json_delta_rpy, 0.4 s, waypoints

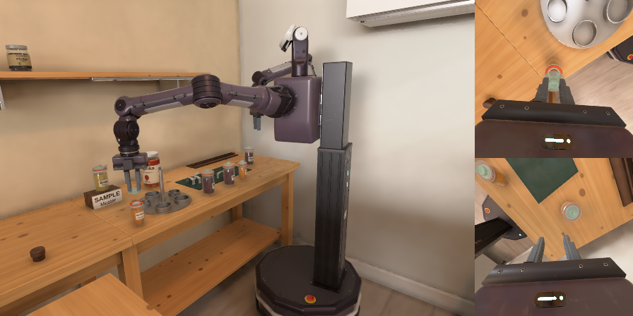R 391 -252 235, 0 -1 -100, 76 -65 1, 38. L 455 610 143, 0 0 -100, -79 -61 0, 21. Base. Camera -374 1272 494, 50 -83 -25, -86 -50 -3

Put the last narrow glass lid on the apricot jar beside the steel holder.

{"right": {"position": {"x": -0.1, "y": 0.2, "z": 0.1}}, "left": {"position": {"x": -1.3, "y": 0.2, "z": -29.5}, "grip": 0.11}, "base": {"forward": -0.1, "left": 0.0, "turn_left": 0.0}}
